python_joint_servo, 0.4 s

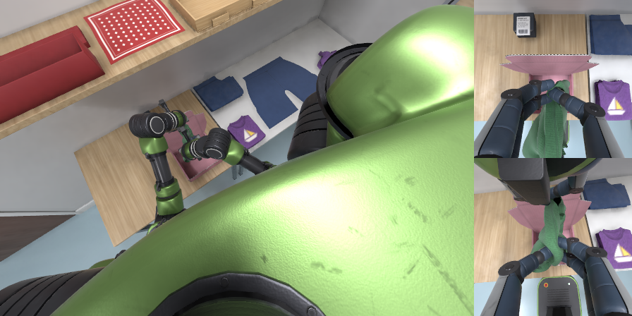R joints -35 -18 141 15 -72 112, 411 -16 1182, 64 1 -77, 2 -100 0, 0, tips 0 -6 141, 12 10 145, -12 8 145. L joints -26 8 122 26 -91 112, 517 -15 1183, 46 1 -89, -6 -100 -4, 0, tips 0 2 140, 12 -6 144, -12 -5 144. Torso joints 823. Base. Camera 76 -30 1800, 26 -18 -95, -56 -83 0
right.servo_j([-0.616, -0.307, 2.462, 0.269, -1.248, 1.946])
right.gripper.move(0.000)
right.move_thumb(0.000, -0.006, 0.141)
right.move_index(0.012, 0.010, 0.145)
right.move_middle(-0.012, 0.008, 0.145)
left.servo_j([-0.456, 0.132, 2.121, 0.450, -1.583, 1.948])
left.gripper.move(0.000)
left.move_thumb(0.000, 0.002, 0.140)
left.move_index(0.012, -0.006, 0.144)
left.move_middle(-0.012, -0.005, 0.144)
torso.move(0.823)
base.move(0.000, 0.000, 0.000)

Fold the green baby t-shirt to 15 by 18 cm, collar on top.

right.servo_j([-0.636, -0.298, 2.457, 0.250, -1.250, 1.961])
right.move_thumb(0.000, 0.009, 0.133)
right.move_index(0.012, -0.006, 0.137)
right.move_middle(-0.012, -0.006, 0.138)
left.servo_j([-0.443, 0.126, 2.129, 0.461, -1.585, 1.941])
left.move_thumb(0.000, -0.010, 0.133)
left.move_index(0.012, 0.006, 0.138)
left.move_middle(-0.012, 0.006, 0.138)
base.move(-0.001, 0.037, 0.001)
